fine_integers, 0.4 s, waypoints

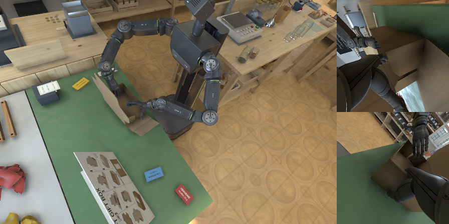R 549 -131 18, 2 -1 -100, -10 99 -1, 5, tips 13 33 103, 18 50 104, 4 50 104, -10 51 101, -24 50 92. L 554 113 77, 84 12 -53, -8 99 9, 81, tips 13 31 89, 18 -110 90, 4 -110 91, -11 -111 88, -25 -103 72. Base. Camera 842 604 1036, -43 -34 -84, -79 59 16
54923,-13111,1818,-1602,31148,-103,466,1342,3300,10288,1790,5023,10381,385,5029,10437,-1010,5088,10140,-2361,5011,9200,55389,11277,7662,-328,21299,1468,8060,1288,3135,8897,1809,-10971,9004,365,-11049,9120,-1063,-11084,8786,-2525,-10344,7200,0,0,0

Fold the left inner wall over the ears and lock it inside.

54812,-13369,124,-1544,31390,-105,0,1485,4714,9711,1718,4494,10175,394,4584,10298,-1007,4975,10141,-2298,4863,9106,53515,18777,10868,-1379,22831,1405,8060,1322,3105,8933,1802,-10974,8998,370,-11073,9111,-1052,-11077,8809,-2577,-10504,6967,3,-3,2
